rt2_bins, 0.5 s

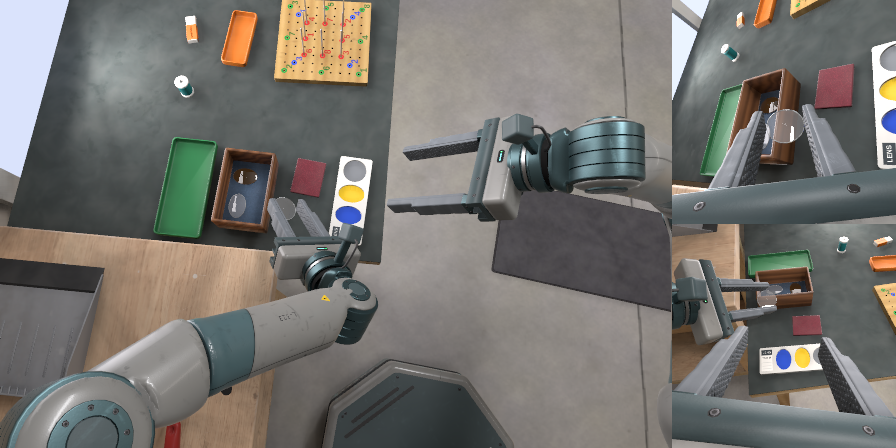R 564 -232 244, 53 53 -66, 60 -78 -15, 81. L 666 -73 106, 81 -9 -57, -41 -79 -45, 43. Camera 438 -23 875, 20 -13 -97, -56 -83 0

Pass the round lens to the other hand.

0 160 184 114 131 141 139 122 131 143 146 171 132 75 178
